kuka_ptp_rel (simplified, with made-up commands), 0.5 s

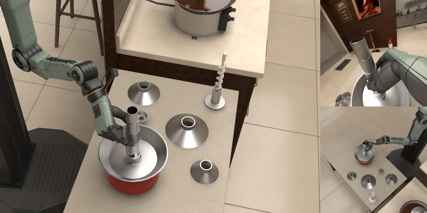R joints 35 -5 123 -16 -61 80, 518 -327 238, 76 -8 -64, -11 -99 0, 24, tips 19 27 148, 20 85 150, 8 54 76, -14 51 67. Torso joints 738. Camera 631 -1230 1464, -2 65 -76, 100 8 5

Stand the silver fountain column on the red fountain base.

PTP_REL {A1 -0.19, A2 -0.34, A3 -2.66, A4 -0.63, A5 1.44, A6 0.57}
GRIP(8.2)
